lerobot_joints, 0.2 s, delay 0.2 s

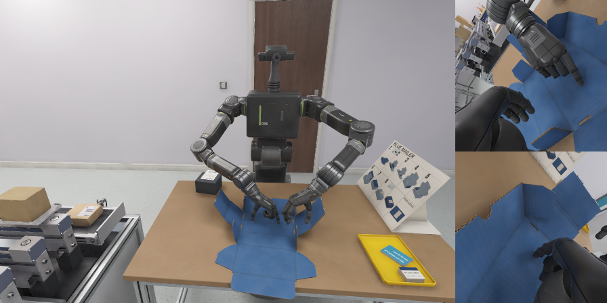R joints 54 26 -76 82 78 -48 -46, 464 -10 13, 15 1 -99, 2 100 1, 72, tips 15 -14 121, 15 104 124, 6 44 74, -10 40 66, -22 39 60. L joints 80 32 -97 68 118 -47 -74, 564 111 104, 21 -1 -98, 2 100 0, 54, tips 15 -11 125, 21 -83 126, 4 -77 125, -12 -82 122, -27 -78 110. Torso joints 350. Base. Camera 1407 0 727, -91 -17 -37, -17 98 -3
{"right_j1.pos": 54.5, "right_j2.pos": 26.1, "right_j3.pos": -76.4, "right_j4.pos": 82.4, "right_j5.pos": 77.8, "right_j6.pos": -48.2, "right_j7.pos": -46.0, "right_grip.pos": 75, "right_thumb_x.pos": 15.3, "right_thumb_y.pos": -13.6, "right_thumb_z.pos": 121.5, "right_index_x.pos": 15.3, "right_index_y.pos": 103.8, "right_index_z.pos": 124.1, "right_middle_x.pos": 6.1, "right_middle_y.pos": 43.7, "right_middle_z.pos": 74.4, "right_ring_x.pos": -10.1, "right_ring_y.pos": 40.4, "right_ring_z.pos": 66.0, "right_little_x.pos": -21.6, "right_little_y.pos": 38.9, "right_little_z.pos": 59.8, "left_j1.pos": 80.1, "left_j2.pos": 31.6, "left_j3.pos": -97.2, "left_j4.pos": 68.1, "left_j5.pos": 118.1, "left_j6.pos": -47.5, "left_j7.pos": -73.7, "left_grip.pos": 56, "left_thumb_x.pos": 15.3, "left_thumb_y.pos": -11.2, "left_thumb_z.pos": 124.7, "left_index_x.pos": 20.7, "left_index_y.pos": -83.2, "left_index_z.pos": 125.7, "left_middle_x.pos": 4.2, "left_middle_y.pos": -77.0, "left_middle_z.pos": 125.4, "left_ring_x.pos": -12.4, "left_ring_y.pos": -81.6, "left_ring_z.pos": 121.9, "left_little_x.pos": -27.2, "left_little_y.pos": -78.5, "left_little_z.pos": 109.6, "t1.pos": 350.2, "forward.pos": 0.0, "left.pos": 0.0, "turn_left.pos": 0.0}

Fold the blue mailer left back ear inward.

{"right_j1.pos": 53.6, "right_j2.pos": 25.9, "right_j3.pos": -76.7, "right_j4.pos": 81.0, "right_j5.pos": 78.2, "right_j6.pos": -47.7, "right_j7.pos": -47.3, "right_grip.pos": 59, "right_thumb_x.pos": 17.4, "right_thumb_y.pos": -7.9, "right_thumb_z.pos": 123.1, "right_index_x.pos": 17.5, "right_index_y.pos": 91.0, "right_index_z.pos": 126.9, "right_middle_x.pos": 6.1, "right_middle_y.pos": 43.6, "right_middle_z.pos": 74.4, "right_ring_x.pos": -10.3, "right_ring_y.pos": 39.9, "right_ring_z.pos": 65.8, "right_little_x.pos": -20.9, "right_little_y.pos": 38.8, "right_little_z.pos": 59.0, "left_j1.pos": 77.5, "left_j2.pos": 28.0, "left_j3.pos": -95.2, "left_j4.pos": 60.3, "left_j5.pos": 119.2, "left_j6.pos": -49.0, "left_j7.pos": -78.5, "left_grip.pos": 42, "left_thumb_x.pos": 15.3, "left_thumb_y.pos": -18.3, "left_thumb_z.pos": 124.7, "left_index_x.pos": 20.7, "left_index_y.pos": -75.5, "left_index_z.pos": 125.8, "left_middle_x.pos": 4.2, "left_middle_y.pos": -68.8, "left_middle_z.pos": 125.4, "left_ring_x.pos": -12.4, "left_ring_y.pos": -73.5, "left_ring_z.pos": 122.0, "left_little_x.pos": -27.2, "left_little_y.pos": -73.5, "left_little_z.pos": 109.6, "t1.pos": 349.7, "forward.pos": 0.0, "left.pos": 0.0, "turn_left.pos": 0.0}
